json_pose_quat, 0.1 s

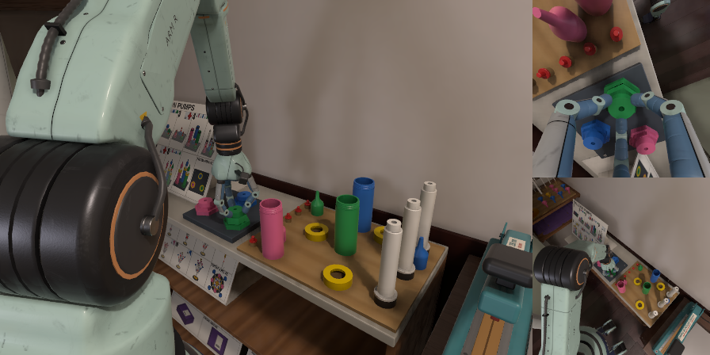R 318 365 61, 0 -1 -100, -74 67 0, 33, tips 0 -23 146, 21 12 146, -22 13 146. Base. Camera -22 -268 448, 52 75 -40, 81 -59 -5
{"arm": {"position": [0.318, 0.365, 0.061], "rotation": [0.002, 0.406, -0.914, 0.002], "gripper": 0.033, "thumb": [0.000, -0.023, 0.146], "index": [0.021, 0.012, 0.146], "middle": [-0.022, 0.013, 0.146]}, "base": [0.000, 0.000, 0.000]}

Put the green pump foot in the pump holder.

{"arm": {"position": [0.318, 0.365, 0.057], "rotation": [0.001, 0.409, -0.913, 0.002], "gripper": 0.017, "thumb": [0.000, -0.009, 0.139], "index": [0.003, 0.000, 0.137], "middle": [-0.004, 0.004, 0.138]}}
